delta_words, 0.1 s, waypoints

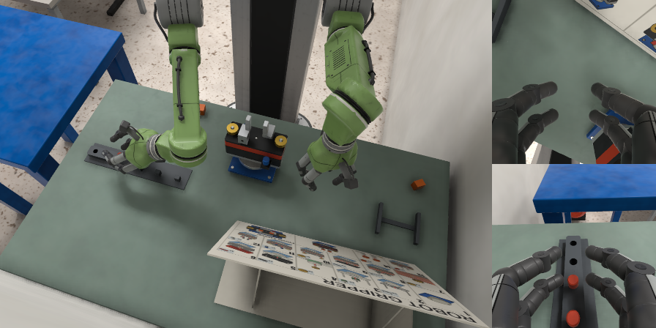R -335 746 451, -83 50 25, 29 0 96, 26, tips 19 -21 147, 18 21 147, -18 22 147, -18 -21 147. L 169 694 348, 0 100 0, -97 0 -26, 38, tips 18 27 147, 18 -27 146, -18 -27 147, -18 27 147. Base. Camera 1603, 0 88 48, 100 1 0

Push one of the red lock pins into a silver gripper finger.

R right 1 down 2 near 1 ccw 1 close 15t500507500i500492499m500492499r500508499 L left 1 up 1 away 1 ccw 1 close 1t500500499i500500500m500500500r500500500 B500500500
